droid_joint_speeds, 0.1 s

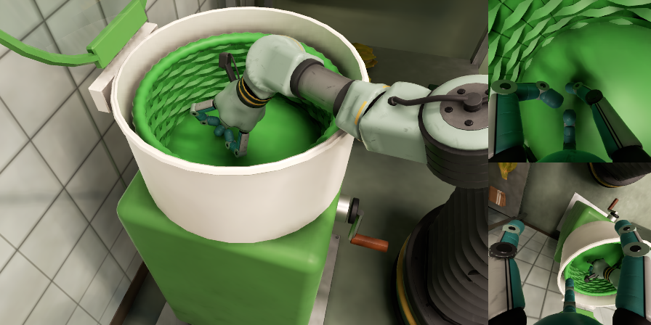R joints 106 26 -98 78 -112 112 105, 570 -148 959, 0 0 -100, 0 100 0, 142, tips 0 -82 147, 71 41 147, -71 41 147. L joints 68 9 -77 45 -145 62 -80, 745 88 695, 51 -9 -85, -25 -97 -5, 10, tips 0 1 147, 16 -9 108, -17 -10 108. Torso joints 263. Camera 507 566 1245, 23 -59 -78, -95 -31 -5

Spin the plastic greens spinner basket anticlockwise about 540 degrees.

[0.00, -0.01, 0.00, -0.01, 0.00, 0.00, -0.01, 0.00, 0.000, 0.000, 0.000, 0.000, 0.000, 0.000, 0.000, 0.000, 0.000, 0.05, -0.02, -0.14, -0.07, -0.12, 0.14, 0.03, 0.92, 0.000, 0.000, 0.000, 0.000, 0.000, 0.000, 0.000, 0.000, 0.000, 0.000]
